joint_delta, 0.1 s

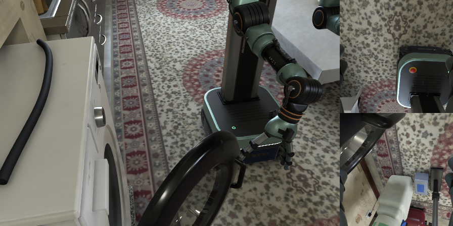R joints 45 -7 38 -26 -75 -75, 664 -249 641, 17 -34 -93, 11 94 -33, 126, tips 0 -75 146, 12 74 147, -12 74 147. L joints 4 0 105 0 -109 90, 432 238 657, 0 0 -100, 0 -100 0, 126, tips 0 75 145, 12 -74 147, -12 -74 147. Torso joints 581. Camera 1150 -592 1303, -75 10 -66, 16 99 -4

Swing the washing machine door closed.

R474501544494487491500t500500500i500500500m500500500 L500500501500500500500
